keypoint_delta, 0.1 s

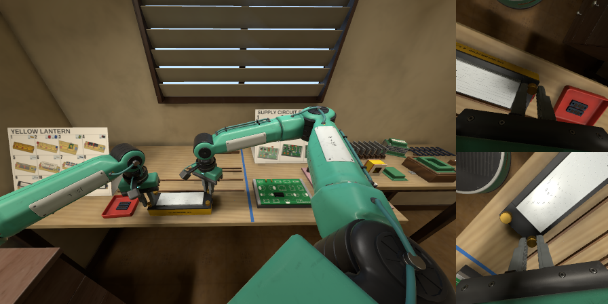R -78 476 426, 0 100 0, -86 0 52, 17. L -294 476 363, 0 100 0, -97 0 -23, 17. Base. Camera 546, 0 56 83, 100 0 0

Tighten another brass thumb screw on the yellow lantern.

R500500500485500491516500509 L500500499504500518494500483 B500500500
